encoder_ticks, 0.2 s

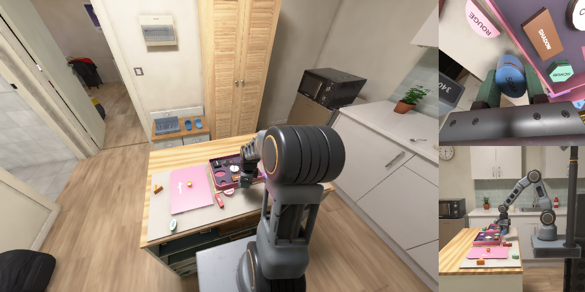R joints 12 13 128 -1 40 -77, 395 -74 982, -1 -1 -100, 91 -41 0, 39. Torso joints 546. Base. Camera 21 146 1581, 73 -18 -66, -24 -97 0
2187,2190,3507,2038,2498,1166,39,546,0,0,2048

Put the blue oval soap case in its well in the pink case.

2123,2243,3417,2047,2535,1155,29,546,0,0,2048
